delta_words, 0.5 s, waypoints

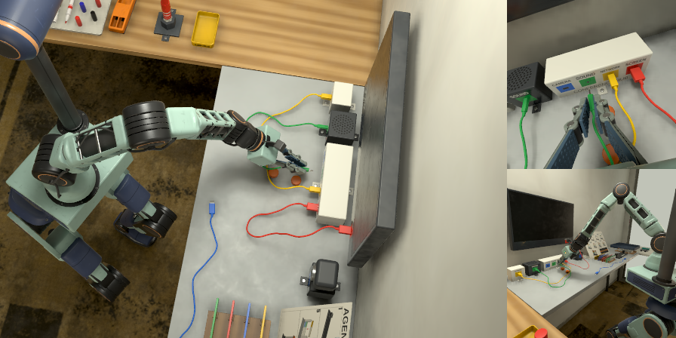R 179 1653 671, 71 70 -11, -16 1 -99, 10. Base. Camera 1721, 3 93 37, 100 -3 0

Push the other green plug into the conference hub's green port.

R right 6 down 6 near 1 ccw 1 close 10 B500500500
